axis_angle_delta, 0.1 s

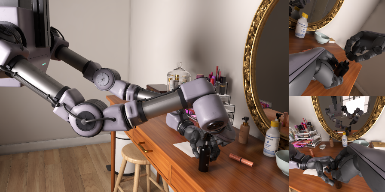R 683 -188 124, -22 64 -74, 94 34 1, 17, tips 16 31 124, 22 63 125, 5 61 125, -12 43 56, -28 40 51. L 682 -175 50, -15 -90 -41, -99 16 0, 28, tips 15 -25 124, 22 -68 125, 5 -67 125, -11 -40 63, -27 -38 57. Base. Camera 444 -980 447, 3 97 -24, 100 -3 4

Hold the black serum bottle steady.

right position: 0.0 0.0 -1.1; rotation: -0.69 -0.12 -0.71 0.1; gripper: 0.2; thumb: 0.2 1.4 -0.5; index: -0.1 -0.9 -0.3; middle: 0.0 -0.5 -0.2; ring: 0.0 -0.1 0.0; little: 0.0 0.0 0.0
left position: 0.0 0.0 0.0; rotation: -0.20 -0.01 0.98 0.1; gripper: 1.3; thumb: 0.2 -2.4 -0.7; index: -0.1 1.2 -0.3; middle: 0.0 1.2 -0.4; ring: 0.0 0.0 -0.3; little: 0.0 0.0 -0.2
base: 0.0 0.0 0.0
